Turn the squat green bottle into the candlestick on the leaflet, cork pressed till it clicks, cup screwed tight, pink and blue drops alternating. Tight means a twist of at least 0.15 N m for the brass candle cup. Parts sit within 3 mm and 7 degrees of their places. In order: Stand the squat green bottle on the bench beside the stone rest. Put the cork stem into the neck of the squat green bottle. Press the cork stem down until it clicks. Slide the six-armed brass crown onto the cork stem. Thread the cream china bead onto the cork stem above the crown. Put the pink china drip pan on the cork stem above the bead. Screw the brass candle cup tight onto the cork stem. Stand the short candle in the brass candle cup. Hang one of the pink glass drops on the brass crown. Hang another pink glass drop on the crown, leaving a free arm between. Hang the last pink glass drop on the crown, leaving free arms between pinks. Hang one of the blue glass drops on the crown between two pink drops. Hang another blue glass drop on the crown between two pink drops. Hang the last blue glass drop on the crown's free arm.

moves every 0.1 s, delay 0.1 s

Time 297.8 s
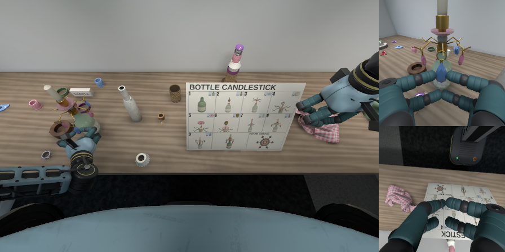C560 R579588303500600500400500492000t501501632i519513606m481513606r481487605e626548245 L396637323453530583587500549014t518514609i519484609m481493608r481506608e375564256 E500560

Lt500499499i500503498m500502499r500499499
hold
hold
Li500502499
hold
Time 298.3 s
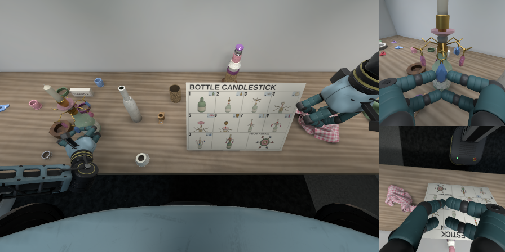C560 R579588303500600500400500492000t501501632i519513606m481513606r481487605e626548245 L396637323453529583587500549015t518515609i519484608m481493608r481506608e375564256 E500560

hold
hold
hold
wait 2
L499502504499500500500
L497505509498500499500
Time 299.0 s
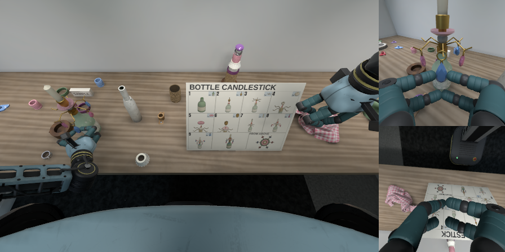C560 R579588303500600500400500492000t501501632i519513606m481513606r481487605e626548245 L396637323453529583587500549015t518515609i519484609m481493608r481506608e375564256 E500560

L495507512
L494509511
L494509509
L495509507
hold
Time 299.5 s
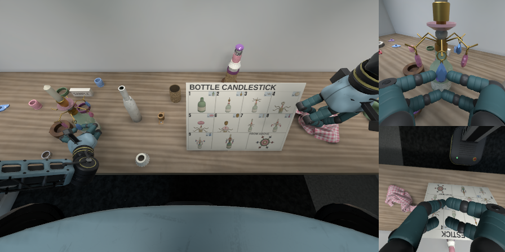C560 R579588303500600500400500492000t501501632i519513606m481513606r481487605e626548245 L394641328453531583587500549015t518515609i519484609m481493608r481506608e376565258 E500560

L499502501t500499500m500501500
Li500501500r500499500
Lt500501500i500499500m500499500r500501500
Lt500503500i500497500m500497500r500504500
Lt500506500i500495500m500495500r500506500
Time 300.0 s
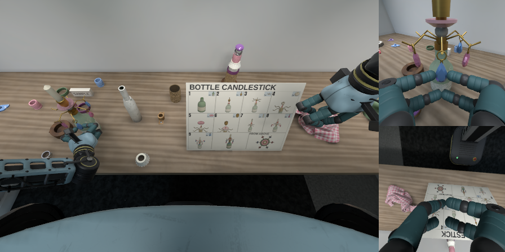C560 R579588303500600500400500492000t501501632i519513606m481513606r481487605e626548245 L393642329453531583587500549016t518515609i519483609m481493609r481507609e376566259 E500560

Lt500509500i500492500m500486500r500514500
Lt500505500i500495500
Lt500502500i500499500
Lr500505500
Lm500498500
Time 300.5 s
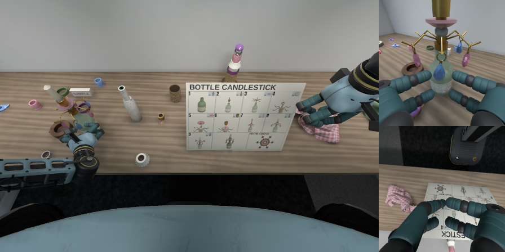C560 R579588303500600500400500492000t501501632i519513606m481513606r481487605e626548245 L393642329453531583587500549030t518523609i519477609m481479609r481520609e376566259 E500560

hold
hold
hold
hold
hold
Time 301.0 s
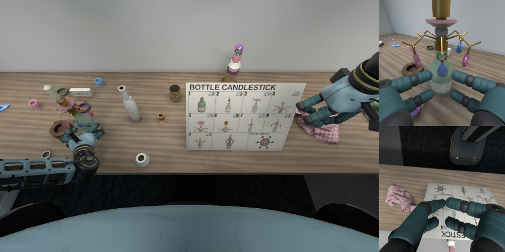C560 R579588303500600500400500492000t501501632i519513606m481513606r481487605e626548245 L393642329453531583587500549028t518522609i519478609m481478609r481522609e376566259 E500560

hold
hold
L505496491500499500500
L510492483500498499500t500501500i500499500m500499500r500501500
L517488477501494494500
L521485477503488487500
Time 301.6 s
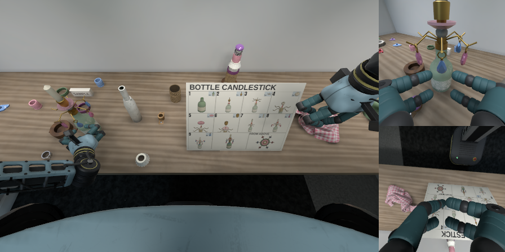C560 R579588303500600500400500492000t501501632i519513606m481513606r481487605e626548245 L395640325452532582586499551029t518523609i519478609m481478609r481522609e376566258 E500560

L523485483505481479500
L521486490506476474500
L520488496506473471500
L519488498506472471500
L519488498506471471500
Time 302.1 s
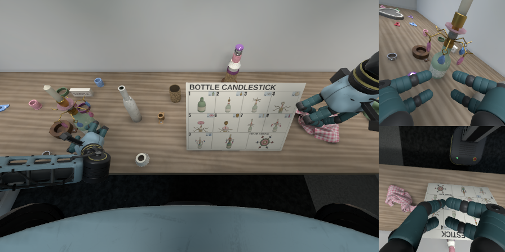C560 R579588303500600500400500492000t501501632i519513606m481513606r481487605e626548245 L404634320442546567560468574030t518523609i519477609m481477609r481523609e377566260 E500560

L518488498506471471500
L518488498506471472500
L518488498507470472500e504498511
L518488498506470472500e503495510
L518488498506470473500
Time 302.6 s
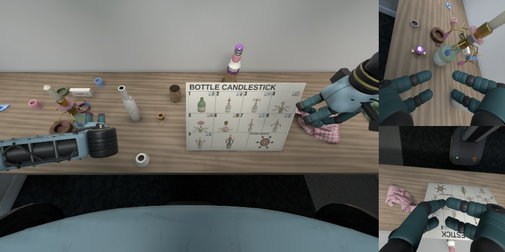C560 R579588303500600500400500492000t501501632i519513606m481513606r481487605e626548245 L413629319441567545502445584030t518523609i519477609m481477609r481523609e379567265 E500560

L517488499505469473500
L517489498504469473500
L517489498503468474500
L517488498502468474500
L517488498500468474500
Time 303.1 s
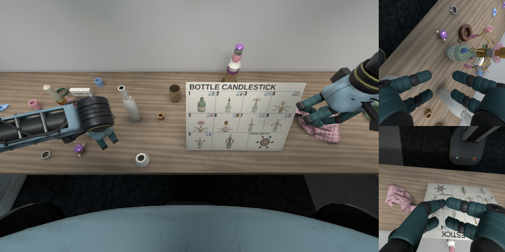C560 R579588303500600500400500492000t501501632i519513606m481513606r481487605e626548245 L421625318457587525442452566030t518523609i519477609m481477609r481523609e379564267 E500560

L517488498499468474500
L517488498498467475500
L517488498497468476500
L515490498496472478500
L512492497496477482500
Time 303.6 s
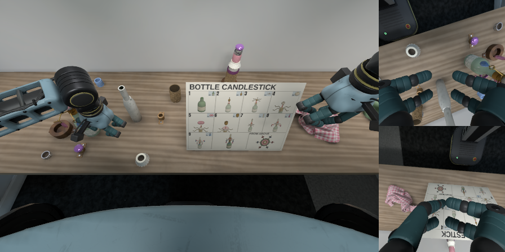C560 R579588303500600500400500492000t501501632i519513606m481513606r481487605e626548245 L430620317485599507405484526030t518523609i519477609m481477609r481523609e378562265 E500560

L508495498497484487500
L504496498499490492500
L502498499
hold
hold
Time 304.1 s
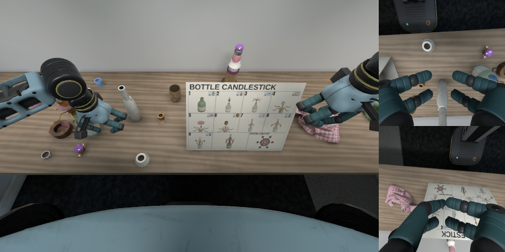C560 R579588303500600500400500492000t501501632i519513606m481513606r481487605e626548245 L433618316500600503400500507030t518523609i519477609m481477609r481523609e376560263 E500560

hold
B502498500
B509494500
B518488500
B527481500
B536474500
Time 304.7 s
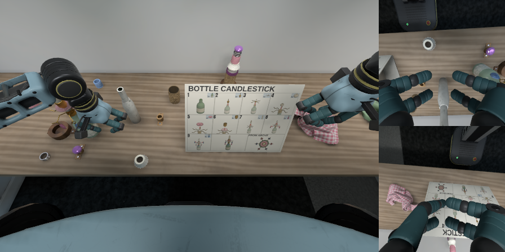C560 R579587304500600501400500492000t501501632i519513606m481513606r481487605e627548247 L433618317501600503400500507030t518523609i519477609m481477609r481523609e378561265 E500560

B543469500
B548466500
B551464501
B553463501
B553463500
